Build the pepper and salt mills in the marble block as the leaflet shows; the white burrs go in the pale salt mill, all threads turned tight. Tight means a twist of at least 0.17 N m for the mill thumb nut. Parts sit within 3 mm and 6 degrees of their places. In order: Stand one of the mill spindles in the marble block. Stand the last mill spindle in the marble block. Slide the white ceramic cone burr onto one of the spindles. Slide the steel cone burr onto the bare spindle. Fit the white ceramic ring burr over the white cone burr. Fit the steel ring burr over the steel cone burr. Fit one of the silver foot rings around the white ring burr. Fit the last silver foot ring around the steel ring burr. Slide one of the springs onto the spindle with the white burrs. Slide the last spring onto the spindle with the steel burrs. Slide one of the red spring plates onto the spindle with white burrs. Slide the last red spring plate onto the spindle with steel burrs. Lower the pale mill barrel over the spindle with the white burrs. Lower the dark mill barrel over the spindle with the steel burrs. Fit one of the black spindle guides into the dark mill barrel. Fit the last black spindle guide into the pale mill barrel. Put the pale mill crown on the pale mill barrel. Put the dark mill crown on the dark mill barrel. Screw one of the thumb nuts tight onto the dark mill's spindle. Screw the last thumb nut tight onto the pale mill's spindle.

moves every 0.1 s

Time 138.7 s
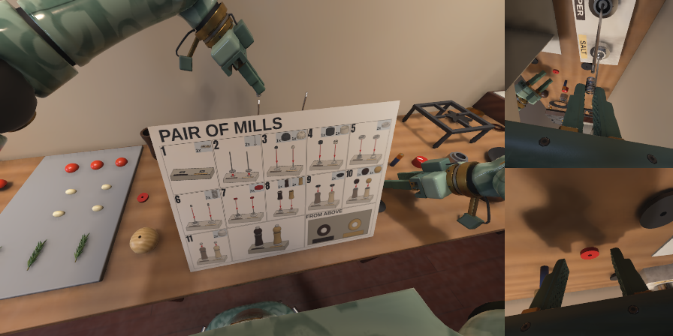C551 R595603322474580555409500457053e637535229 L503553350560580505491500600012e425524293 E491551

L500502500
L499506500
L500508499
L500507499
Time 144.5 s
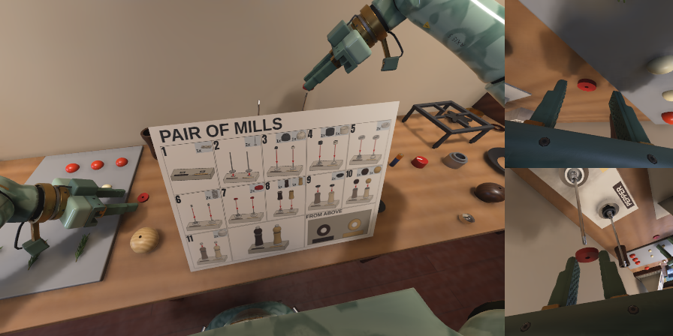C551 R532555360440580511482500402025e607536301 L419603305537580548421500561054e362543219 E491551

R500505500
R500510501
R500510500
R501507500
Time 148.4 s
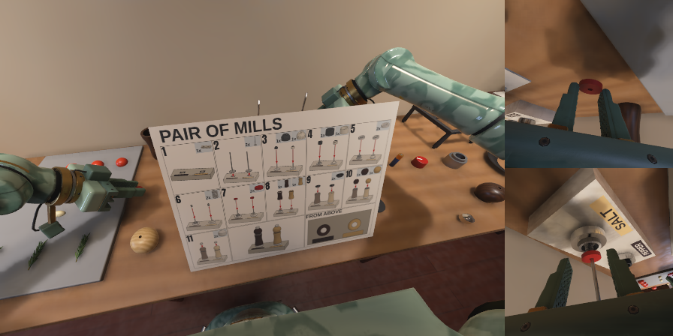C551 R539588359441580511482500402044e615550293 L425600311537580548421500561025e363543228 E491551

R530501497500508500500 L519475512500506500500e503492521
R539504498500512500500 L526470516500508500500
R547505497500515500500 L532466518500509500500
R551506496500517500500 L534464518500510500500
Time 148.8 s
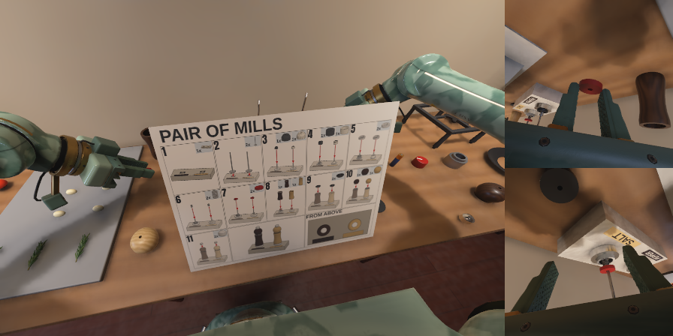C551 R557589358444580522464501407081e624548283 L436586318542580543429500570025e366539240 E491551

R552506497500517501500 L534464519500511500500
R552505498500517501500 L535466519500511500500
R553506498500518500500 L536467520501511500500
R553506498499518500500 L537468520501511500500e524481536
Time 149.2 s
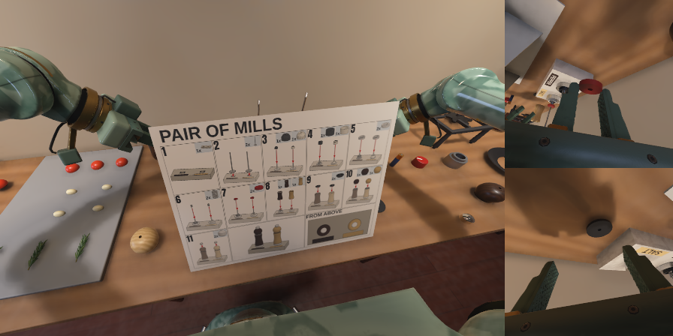C551 R577591357450579534444500417081e632544269 L449573326548580536440500580025e373533257 E491551

R552506501499518500500 L539470519500512500500e528481536
R551506504500518500500 L541472519500512500500e531488536
R547506508500517500500 L541475519501512499500e535489535
R542506513500516499500 L543478519501513499500e538490533
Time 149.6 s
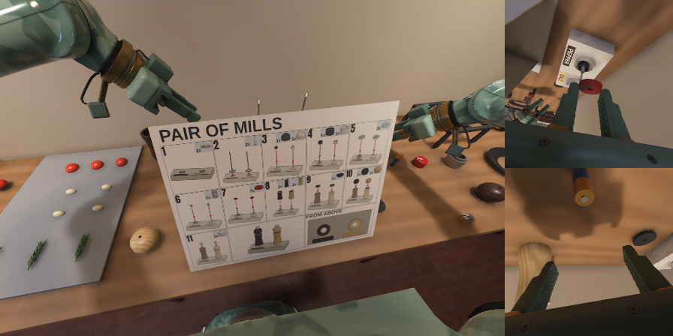C551 R602594359462580547422499438081e634541262 L469559336554580525457500590025e387526273 E491551

R535505519500515499500 L544481519501513500500
R528505525500514500500 L545484519501513500500
R520503525500511500500 L545488519501513500500
R512502519501507499500 L545492518501513499500
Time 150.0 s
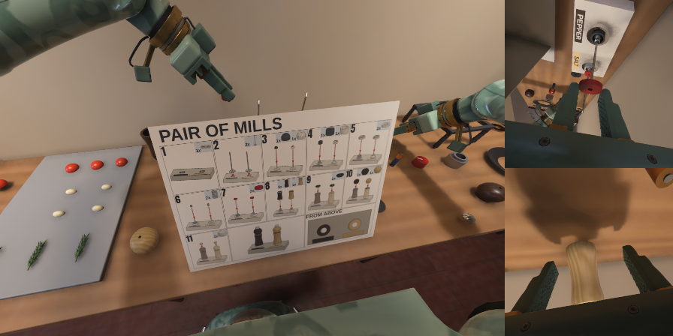C551 R614596368472580553411499454081e632544267 L488552345558580514477500597025e407524287 E491551

R505500511501504499500 L540497515501511499500
R501499505 L530501511501508500500
L519505507501505500500
L509509503
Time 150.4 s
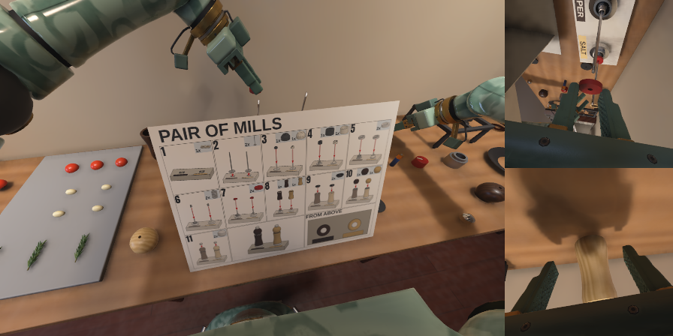C551 R616597372475580555409500458081e631545270 L502552350560580506491500600025e424525293 E491551

L502508501500500500500
hold
hold
R500500499 L500500500
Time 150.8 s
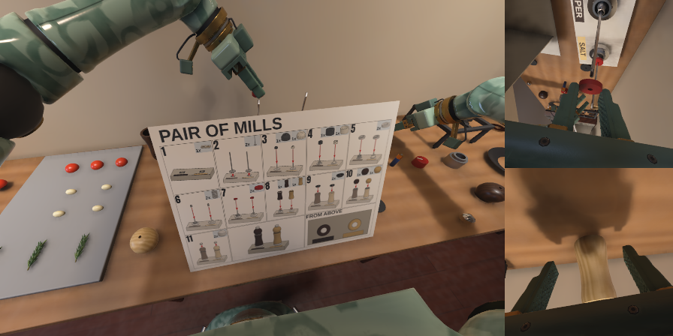C551 R616597372475580555409500458081e631545270 L503554351560580506491500600025e425526293 E491551

hold
hold
L501504499
L502509499
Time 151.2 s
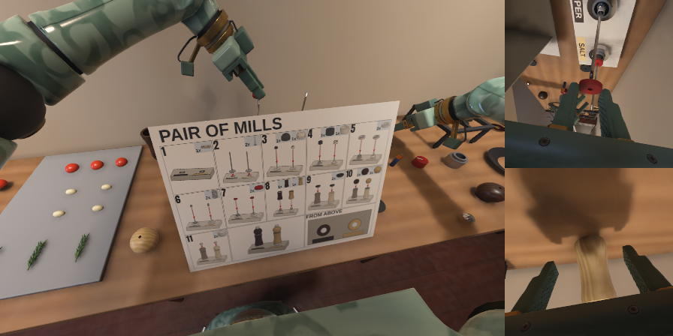C551 R616597372475580555409500458081e631545270 L503556351560580506491500600025e425527294 E491551

L501510499
L500507500
hold
L500501499
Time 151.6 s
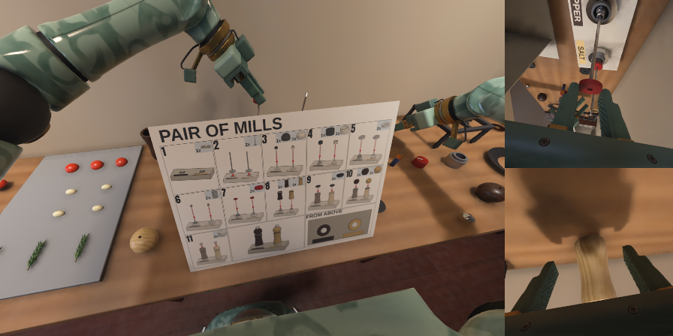C551 R616597372475580555409500458081e631545270 L503558351560580506491500600025e425529294 E491551

hold
hold
R498501504500500500489 L500505499
R496504509 L500512499e498504500
R493507515 L500524500e496510500
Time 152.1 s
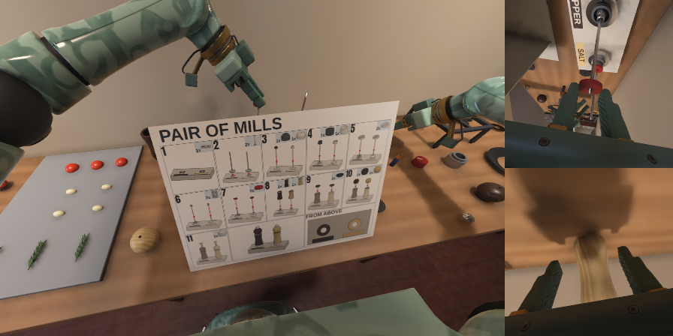C551 R615598374474580555410500457070e630546272 L503561351560580506491500600025e424530294 E491551

R491509519 L500534500
R491509519e489506519 L499542500
R492508516 L499544500
R494505512 L500540500
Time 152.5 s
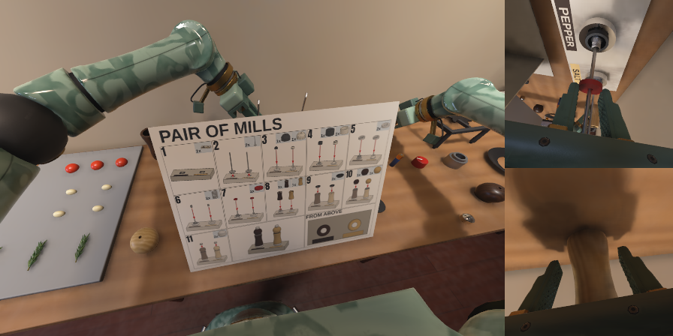C551 R611602381474580554410500457070e626549280 L503579351560580505491500600025e423540294 E491551

R496505509 L500534500
R498502505 L499523500
L499514499
L500506499
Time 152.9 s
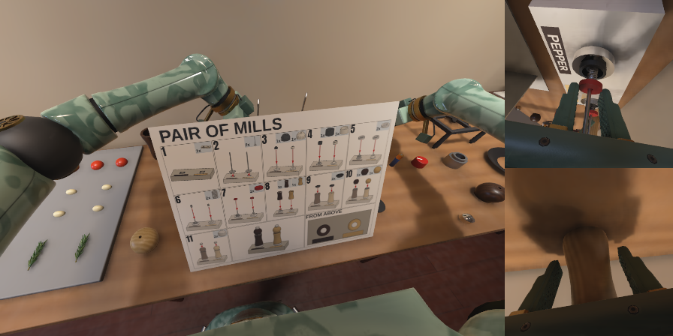C551 R610603384474580555409500457070e624551282 L503590351560580505491500600025e422546294 E491551

hold
hold
R500500500500500500460
R500499500500500500460
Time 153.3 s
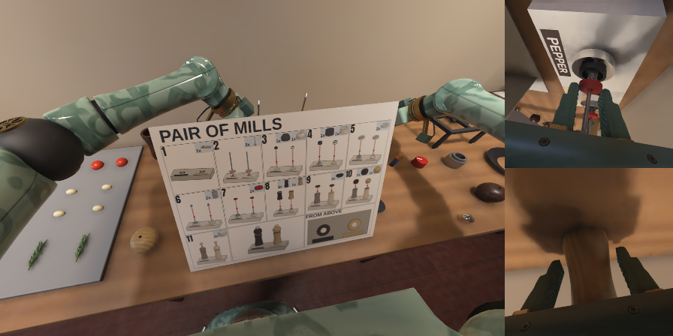C551 R610603384474580555409500458052e624551282 L503590351560580505491500600025e423547294 E491551

R500499499500500500460
R500499499500500500490
R500500500500500500490
R500500500500500500490
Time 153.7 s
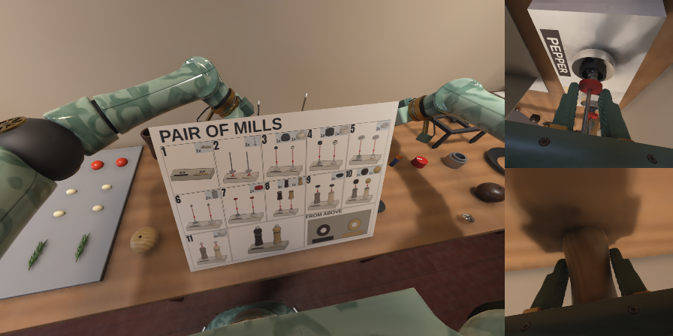C551 R610603384474580555409500458051e624551282 L503590351560580506491500600025e423547294 E491551

hold
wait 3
L500499500500500500519
hold
hold
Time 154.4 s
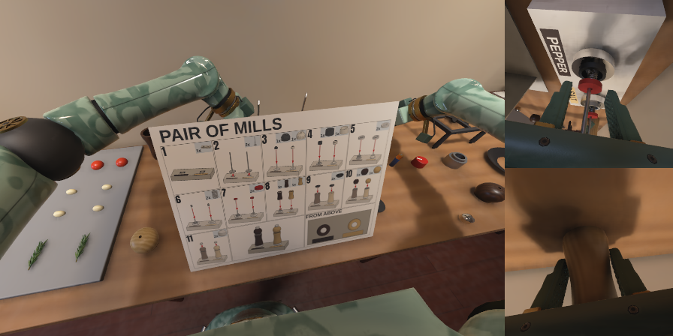C551 R610603384474580555409500458051e624551282 L503590351560580505491500600044e423547294 E491551

hold
R500496500 L496498499
R500490500 L490496499
R498481499 L484493498
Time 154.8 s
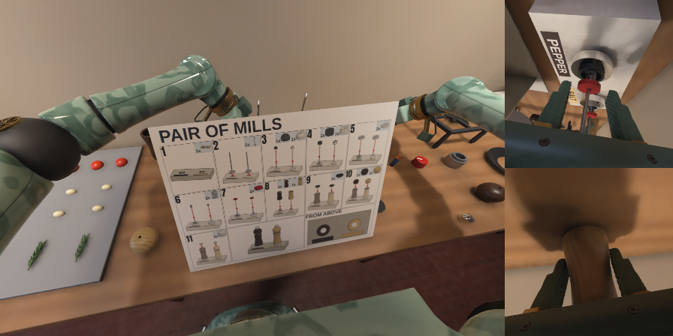C551 R610602384474580554409500458051e624550282 L501590351560580506491500600044e421546293 E491551

R497474498500499500500 L478491497
R491472497500497500500 L475492496500497500537e476493493
R483475494500494500500 L477497494500493500500e473494491
R472474491500490500500 L474501493500489500500e469496488
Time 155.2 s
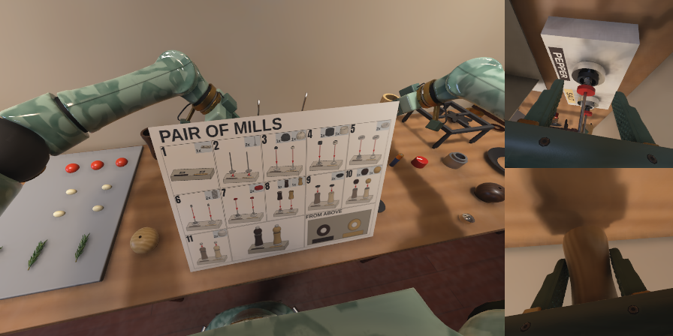C551 R607592383473580554411500455051e625547281 L493587349560580508487500599061e411544290 E491551

R463469489500486500500 L469502491500485500500
R458466488500484500500 L465503489500482500500
R456464487500484501500 L463504488499481500500
R456464487500484501500 L463504489499482500500
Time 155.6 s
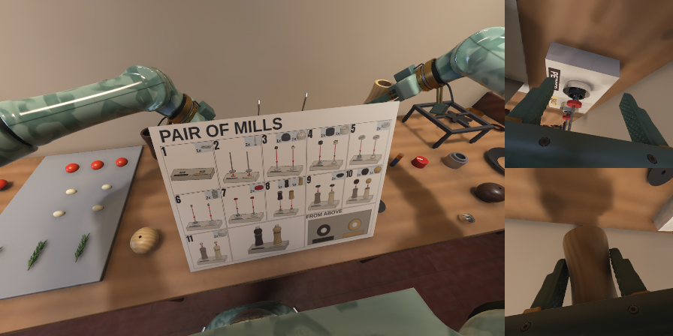C551 R592579379463580548422501438051e625544282 L479588345556580522464499593081e395542281 E491551

R456465487500484500500 L463504489500482500500
R456466486500484500500e491490514 L463505488500482500500
R455465486500483500500e489487515 L464505488500481500500
R455465486500483500500 L465504488500481500500
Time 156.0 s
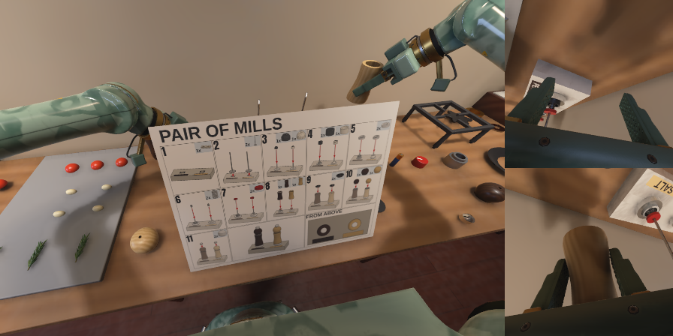C551 R571562372452580536441501419051e621540287 L461591340547580539436500577081e382540270 E491551

R455466485500484500500 L465505487499482500500
R455469485499484500500 L465505487499482500500
R454471485499483500500 L466505487500481500500
R454475485500484500500 L467505489500481500500
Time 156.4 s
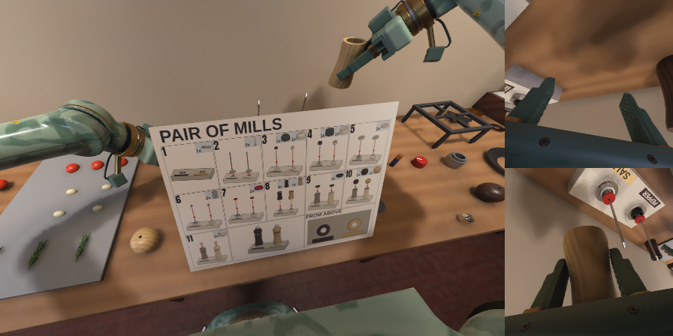C551 R551549366445580522463500407051e613535296 L446593334534580550417500556081e374540259 E491551

R455481485500485500500 L467505491500481500500
R461489486500487501500 L467506497500481500500
R471497490500491501500 L467506504500481500500
R483508494500495500500 L469505511499482500500e498498497
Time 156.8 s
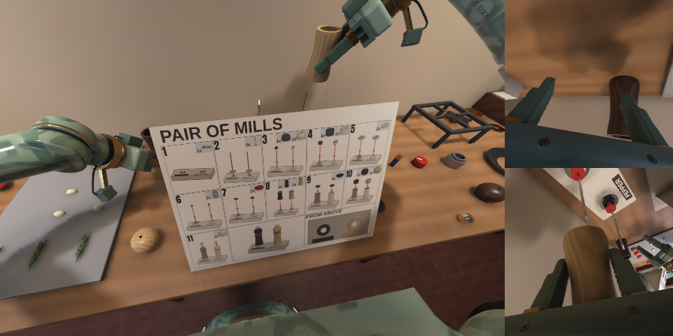C551 R536544361441580512479500402051e605532302 L433595332521579557406500534081e370542251 E491551

R493519497500497500500 L472504517499483501500
R498530499e507515495 L479503518500486501500
R500541500e509517494 L487503514500491500500
R501548500 L493501508500495500500
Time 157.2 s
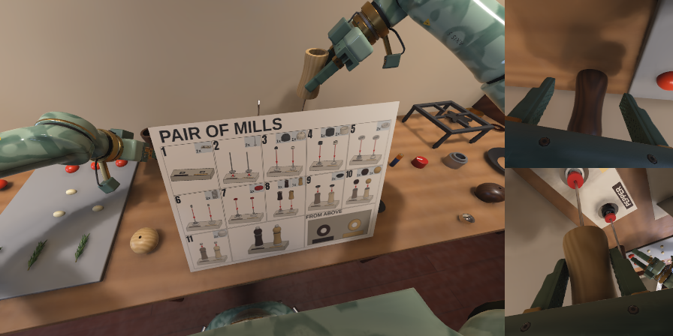C551 R532556359441580510483500401051e607538301 L422597339506580560401500510081e371541253 E491551

R501551500 L497500503
R501550500
R500548499
R500538499
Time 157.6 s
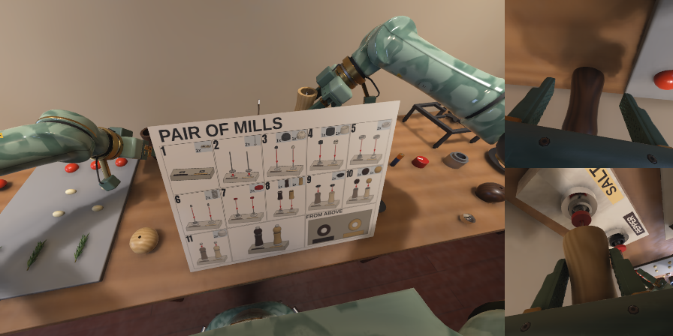C551 R532578359441580510483500401051e609548299 L421597340505580560400500509081e371541254 E491551

R500525500
R501514499500501500500
R500505499
hold
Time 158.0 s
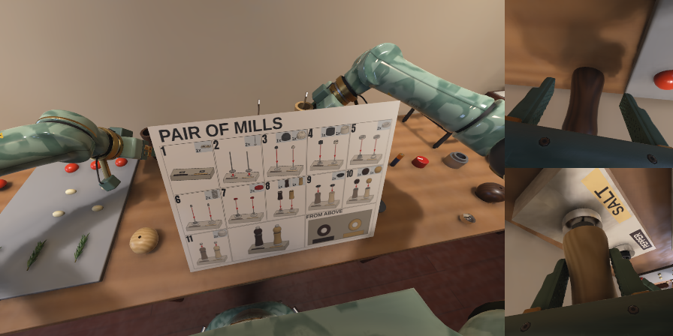C551 R532586359441580510483500402051e610552298 L421597340505580560400500509081e371541254 E491551

hold
hold
R500502500 L501501504500500500489
R499505500 L501504509
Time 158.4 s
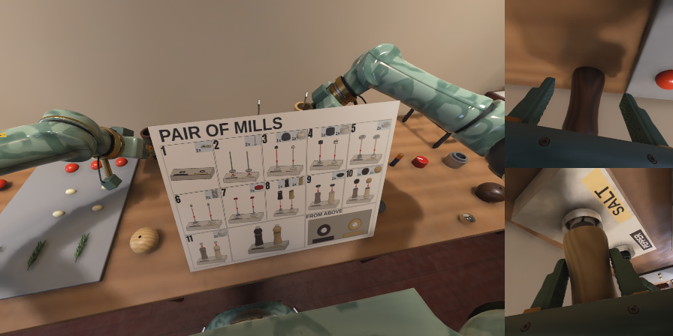C551 R532587360441580510483500402051e610552298 L421597342505580560400500509071e371541255 E491551

R499507500 L501507515
R499507500 L501509519
R500506500 L502509518
R500505500 L502507516
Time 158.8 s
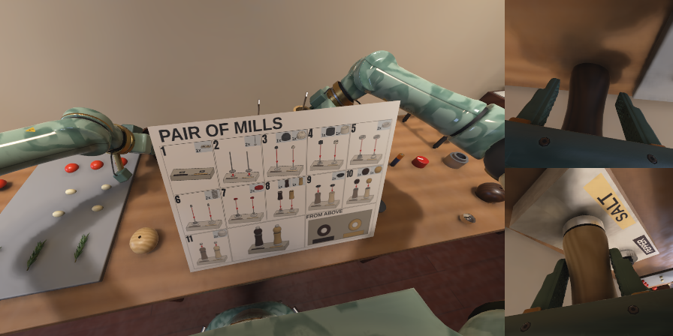C551 R532590360441580510483500402051e609553298 L422602349505580560400500509070e375543260 E491551

R500503499 L501505513
L501504509
L501502504
hold
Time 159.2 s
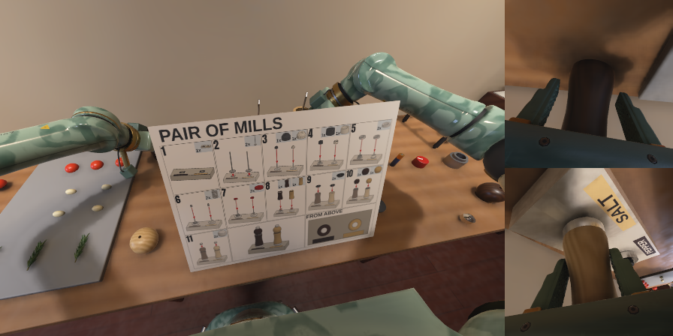C551 R532590360441580510482500402051e609554298 L422603353505580560400500509070e377544263 E491551

hold
L500499500501500500460
L500499500500500500460
L500499499500500500460
L500499499500500500490
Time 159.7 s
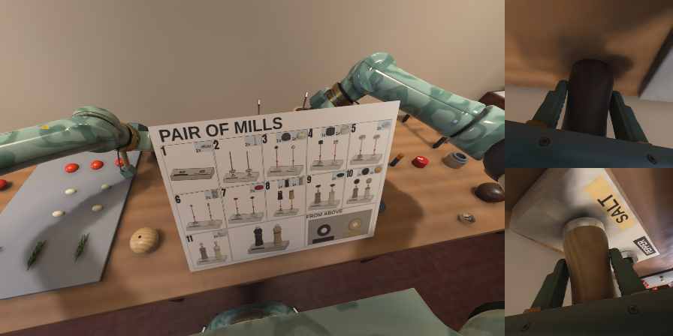C551 R532590360441580510482500402051e609554298 L422603353505580560400500509051e377544263 E491551

L500499500500500500490
L500499500500500500490
hold
hold
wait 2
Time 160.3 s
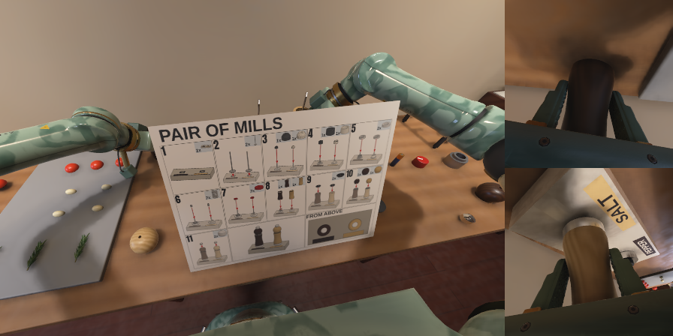C551 R532590360441580510482500402051e609554298 L422603353505580560400500509051e377544263 E491551

R500500500500500500521
hold
hold
hold
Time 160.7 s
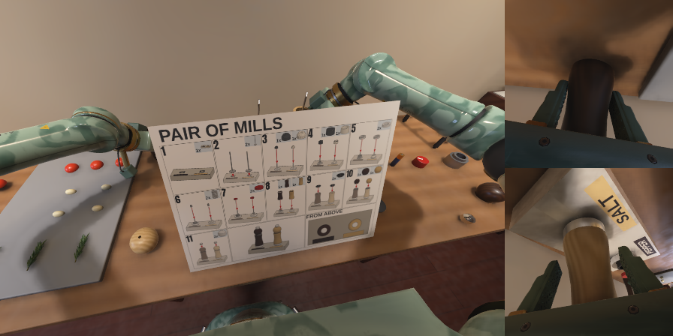C551 R532590360441580510482500402072e609554298 L422603353505580560400500509051e377544263 E491551

R503498498 L500496499
R507495498 L500489499
R514491497 L501482499
R522487495 L502476499500501500500
